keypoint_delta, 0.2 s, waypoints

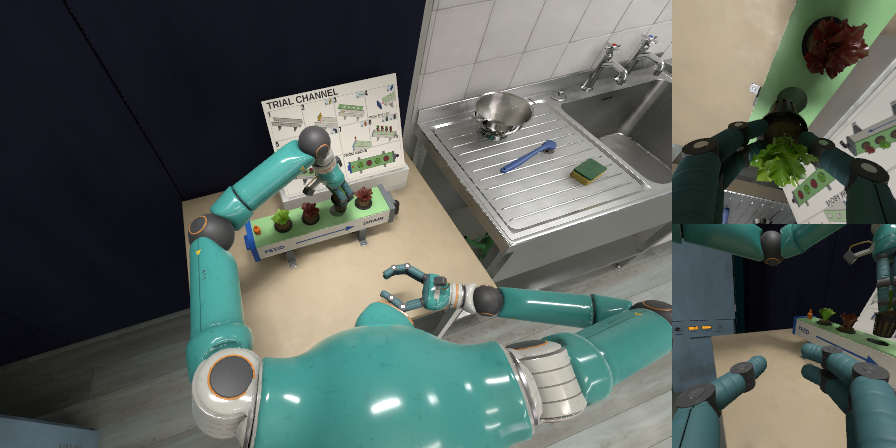R 113 778 371, -97 6 22, 21 -14 97, 34, tips 0 -26 145, 12 25 146, -12 25 147. L -10 720 625, 21 96 19, -66 0 75, 29, tips 0 23 145, 12 -23 147, -12 -23 147. Base. Camera 933, -2 81 59, 100 2 0

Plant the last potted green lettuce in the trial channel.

R500500499500499506499500497t500500499i500499500m500500500 L493509509509500490489500512t500497500i500502500m500503500 B500499500
